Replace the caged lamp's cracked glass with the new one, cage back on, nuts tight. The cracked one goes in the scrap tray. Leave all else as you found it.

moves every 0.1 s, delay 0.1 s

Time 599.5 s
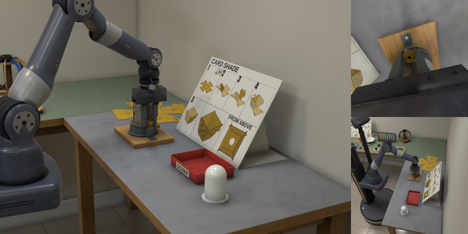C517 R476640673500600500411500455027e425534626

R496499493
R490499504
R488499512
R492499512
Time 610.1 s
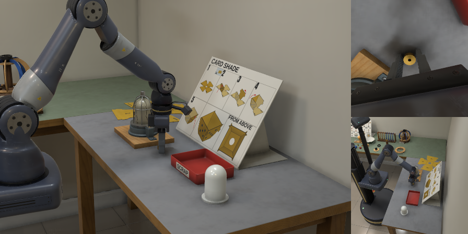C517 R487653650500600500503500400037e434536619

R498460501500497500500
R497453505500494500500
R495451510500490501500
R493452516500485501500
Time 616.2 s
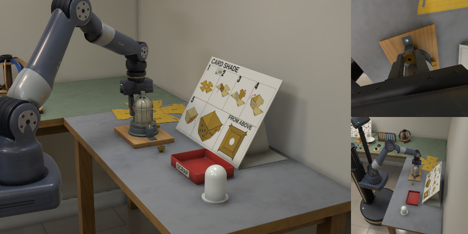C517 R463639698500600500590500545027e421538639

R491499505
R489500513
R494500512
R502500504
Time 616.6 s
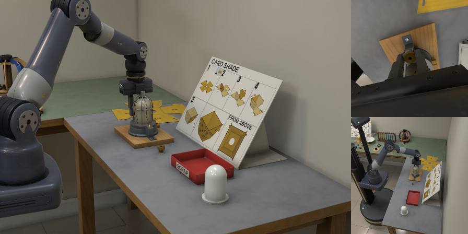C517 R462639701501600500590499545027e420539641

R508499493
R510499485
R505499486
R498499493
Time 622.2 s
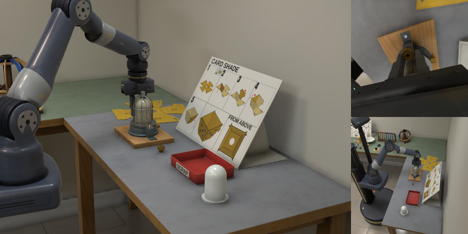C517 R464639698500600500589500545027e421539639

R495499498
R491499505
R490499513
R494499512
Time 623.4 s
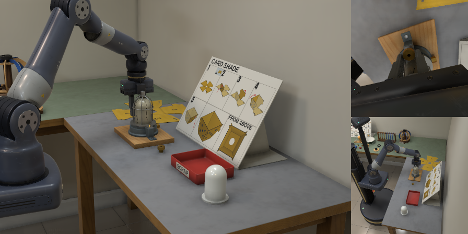C517 R462639699501600500590499545027e419539640

R502500504
R508499493
R510499485
R505499486
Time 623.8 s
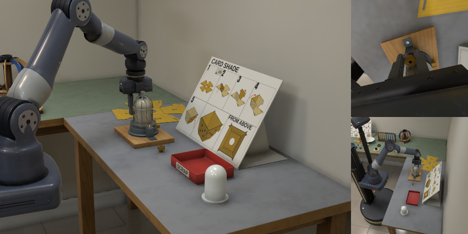C517 R463639700500600499589500545027e420539639

R498499493
R491499505
R489499513
R494499512
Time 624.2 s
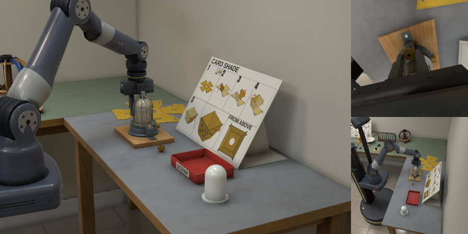C517 R462639699501600500590499545027e419539639

R501500505
R508499494
R510499485
R506499486
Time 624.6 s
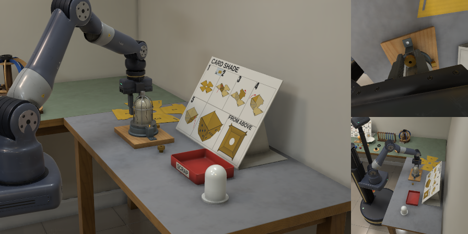C517 R463639700500600499589500545027e420539639

R498499493
R491499504
R489499513
R494499512
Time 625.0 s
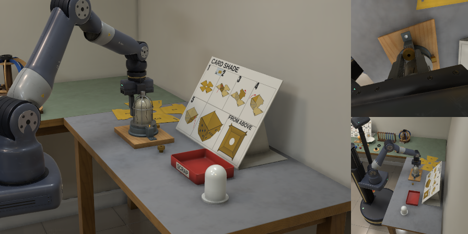C517 R462639699501600500590499545027e419539640

R502499505
R508499494
R510499485
R505499486
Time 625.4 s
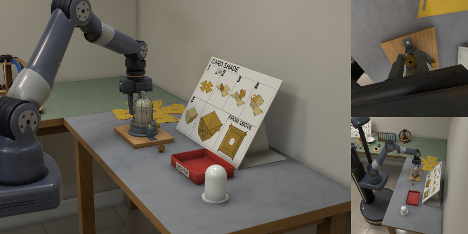C517 R463639700500600499589501545027e420539639

R498499493
R492499504
R489499513
R494499512
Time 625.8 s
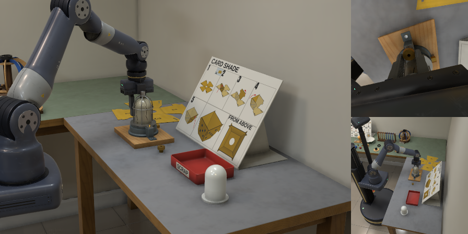C517 R462638699501600500590499545027e419539640

R502500504
R508499494
R510499485
R505499486
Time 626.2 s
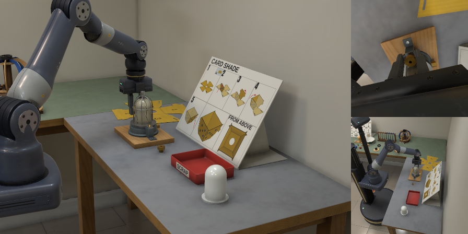C517 R463638700500600499589501545027e420539639

R497499494
R491499505
R490499513
R495500512
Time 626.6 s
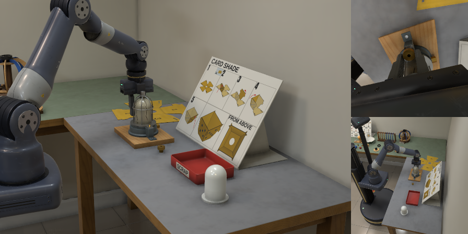C517 R462638700501600500589499545027e419539640

R503500504
R505499496
R502499490
R501499492
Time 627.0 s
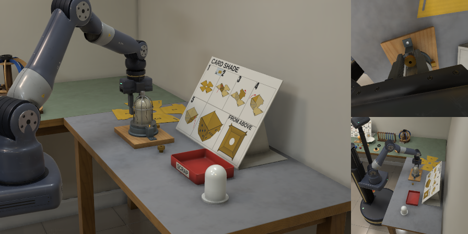C517 R462638701500600500589500545026e420539640

hold
R500499499
R500499499500500500494
hold
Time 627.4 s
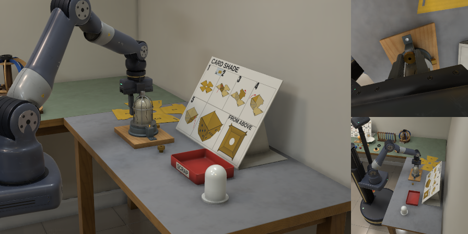C517 R462638699500600500589500545026e420539639

hold
hold
R500499499500496500494
R500499499501489500500
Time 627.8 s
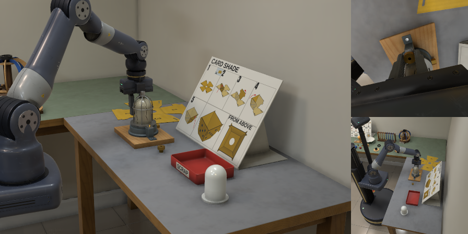C517 R463638699500600500588500547024e420539639

R500498499501483500500
R500496499500482500500
R500496499500486500500
hold
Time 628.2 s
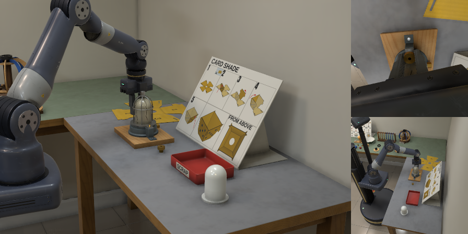C517 R463637700500600500575500567024e420538639

hold
R499499499500500500500
hold
R499496499500501500500
R499490501500502500500
R497490505500506500500
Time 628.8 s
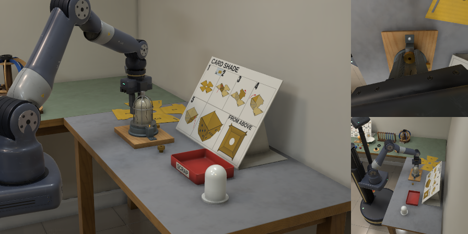C517 R462636700500600500574500567024e419538639

R494496510500511500500
R492503516500517500500
R490508521500522500500
R488511523500525500500
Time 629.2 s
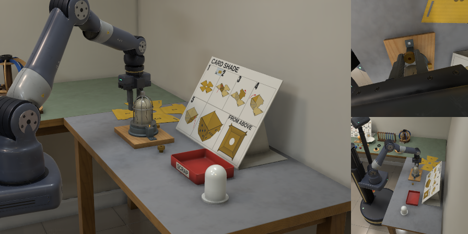C517 R460636706500600500586500550024e419541643

R487512524501526500500
R488514523501525500500
R489518521500523500500
R492521516500517500500
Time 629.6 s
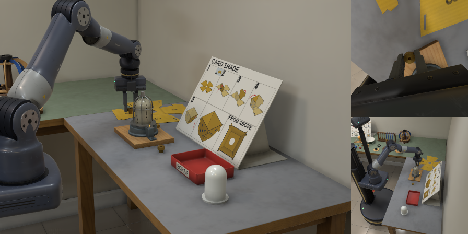C517 R454642716500600500599500514024e418547651

R495518508501509500500
R498514502
R499511499500501499500
R500510499
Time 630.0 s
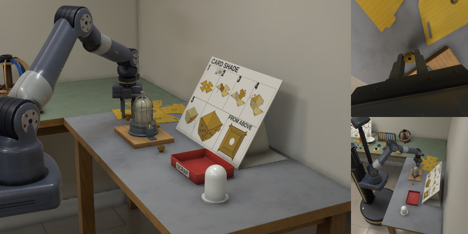C517 R452650720500600500600500501024e419551654

R500509499500500500500
R500506499
hold
hold
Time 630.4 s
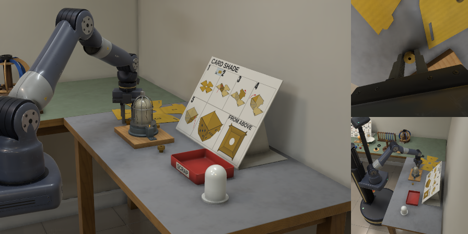C517 R452654720500600500600500501024e419552655

R499500499500500500510
R499500499500500500507
hold
hold
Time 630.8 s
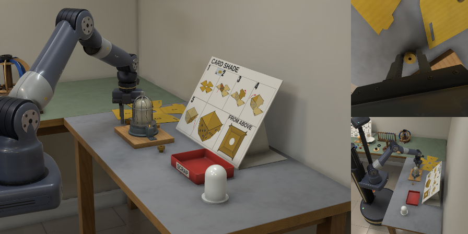C517 R452654720500600500600500501031e419552655

R500494499500500500505
R500485499
R500473498
R500462498501501500500
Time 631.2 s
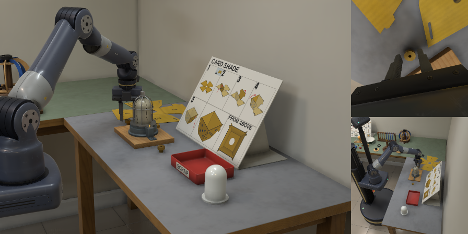C517 R452648720500600500600500501036e418549653

R501456496502502500500
R502452493503503499500
R503452488505506498500
R504454483507508498500
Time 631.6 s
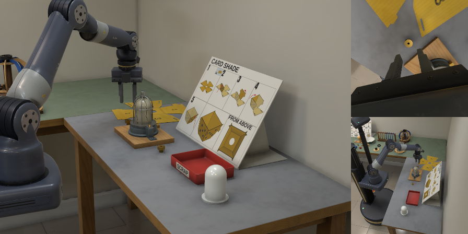C517 R453628717502600505600499495036e415540644

R506458477510511497509
R509464470512515496500
R510472465514518496500
R511480462516520495500
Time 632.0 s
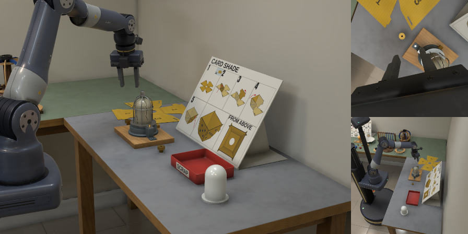C517 R457612705510597522596497473045e408527625

R512486461516521493500
R513488460516521493500
R512490464514519494500
R511493470512517494500
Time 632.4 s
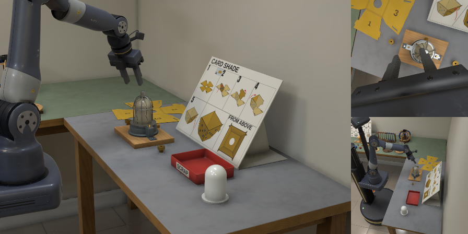C517 R463606688528588539583498444045e398519606

R509498480508512495500
R508505491504507497500
R506507498502503499500
hold
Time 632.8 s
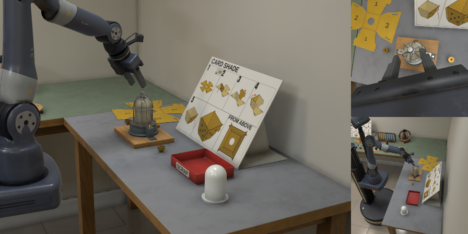C517 R466608683537583542575500434045e396519603

hold
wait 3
R501500500
hold
hold
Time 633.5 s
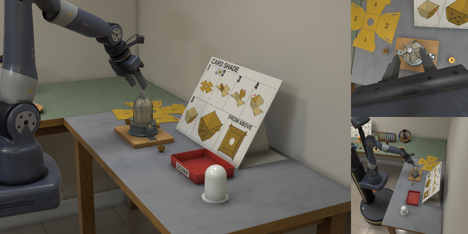C517 R467608683537583542575500434045e396519603

hold
R503506503500500500483
R507513507
R508516509
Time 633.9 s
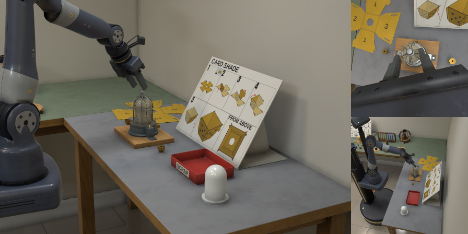C517 R468611685537583542575500434033e399519606

R507514508
R504508504
hold
R500499499
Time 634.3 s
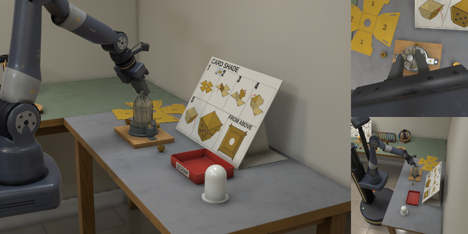C517 R470615687537583542575500434028e402521609

R500499499500500500480
hold
hold
hold
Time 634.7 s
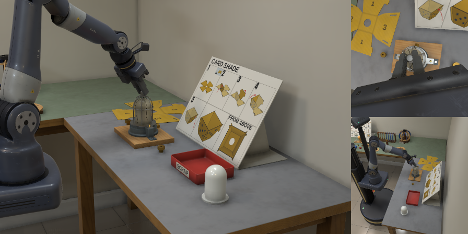C517 R470615687537583542575500434015e402521609

hold
hold
R500490500
R500479500
R500469499
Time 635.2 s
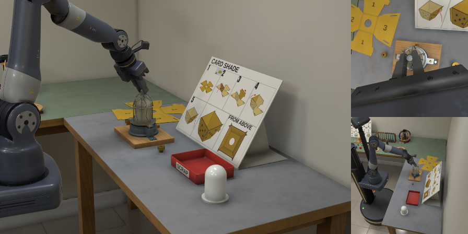C517 R470611688537583542575500434015e400520608

R500463499
R499459499
R496457499
R490459497501499500500
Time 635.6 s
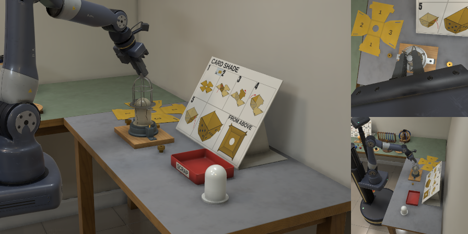C517 R469593687537583542575500434015e395518602

R483465495501498500500
R473480492500496499500
R465497490500494499500
R461512490500494500500
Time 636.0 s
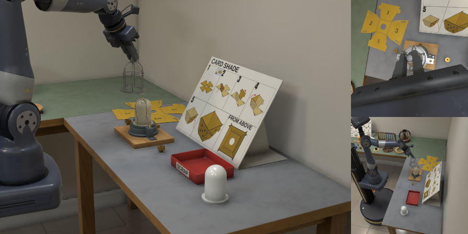C517 R458585684535583544579500439015e387517593

R461524490500494501500
R464532490500493501500
R468537491500494500500
R474541493500495500500
